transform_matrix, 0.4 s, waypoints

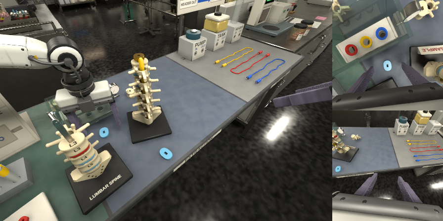R 472 -292 183, 55 29 -78, 48 -88 1, 75. L 439 252 34, 0 0 -100, 45 -89 0, 101. Base. Head 5 46. Camera 150 7 443, 69 6 -72, 9 -100 0
right matrix: 0.687 0.479 0.547 0.472 0.378 -0.878 0.294 -0.292 0.621 0.005 -0.784 0.183; gripper: 0.075
left matrix: 0.894 0.447 -0.004 0.439 0.447 -0.894 0.003 0.252 -0.002 -0.005 -1.000 0.034; gripper: 0.101
base: 0.000 0.000 0.000
head: 0.088 0.806

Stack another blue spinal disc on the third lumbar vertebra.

left matrix: 0.897 0.442 -0.003 0.439 0.442 -0.897 0.002 0.252 -0.002 -0.003 -1.000 0.016; gripper: 0.053
